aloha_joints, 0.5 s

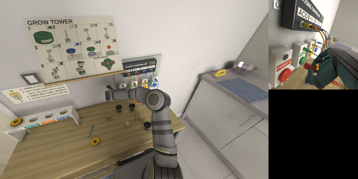R joints 26 51 57 91 73 -83 -26, 625 -17 202, 58 -15 -80, 9 -96 25, 3, tips 15 28 91, 16 49 92, 5 38 52. Torso joints 582. Base. Head -20 40. Camera 20 130 744, 72 -26 -64, -34 -94 0
[0.453, 0.890, 0.994, 1.589, 1.266, -1.441, -0.448, 0.03, 0.015, 0.028, 0.091, 0.016, 0.049, 0.092, 0.005, 0.038, 0.052, 0.582, 0.000, 0.000, 0.000, -0.350, 0.697]

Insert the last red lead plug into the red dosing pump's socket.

[0.332, 1.011, 0.922, 1.379, 1.253, -1.494, -0.459, 0.00, 0.017, 0.042, 0.083, 0.018, 0.035, 0.082, 0.005, 0.038, 0.052, 0.582, 0.000, 0.000, 0.000, -0.350, 0.698]
